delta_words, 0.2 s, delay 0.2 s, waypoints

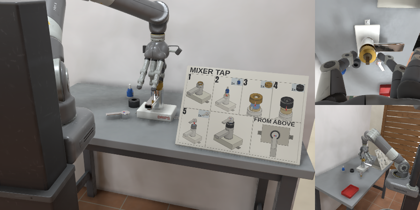R 3 365 1172, 0 100 0, -35 0 -94, 59, tips 0 -43 176, 30 125 157, 0 39 178, -30 125 157. Camera 528, 0 38 93, 100 -1 0

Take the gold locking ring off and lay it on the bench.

R right 0 ccw 2 close 29t500511498m500486498r500499501
